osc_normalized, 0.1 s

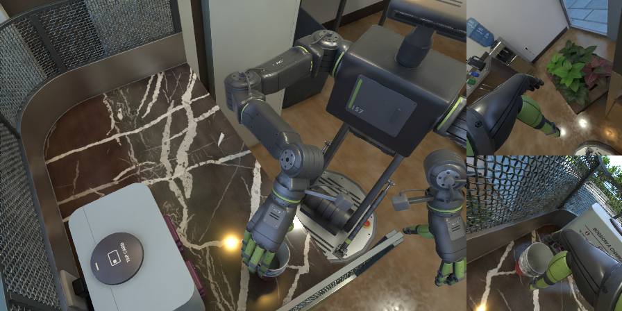R 592 19 1099, 4 6 -100, 99 11 4, 96, tips 15 -9 124, 21 103 125, 4 104 126, -13 101 122, -27 96 106. L 380 277 1083, -1 -2 -100, -47 -88 2, 96, tips 15 13 123, 21 -106 124, 4 -106 125, -12 -107 121, -28 -104 102. Base. Camera 819 108 1822, -41 -36 -84, -66 75 -1

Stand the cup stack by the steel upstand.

[0.001, 0.001, 0.003, 0.066, -0.026, -0.074, -1.00, 0.000, 0.000, 0.000, 0.000, 0.000, 0.000, 0.000, 0.000, 0.000, 0.000, 0.021, 0.000, -0.002, 0.025, -0.014, 0.000, 0.000, 0.000, 0.000, 0.000, 0.000, -1.00, 0.000, 0.000, 0.000, 0.000, 0.000, 0.000, 0.000, 0.000, 0.000, 0.000, 0.000, 0.000, 0.000, 0.000, 0.000, 0.000, 0.000, 0.000]
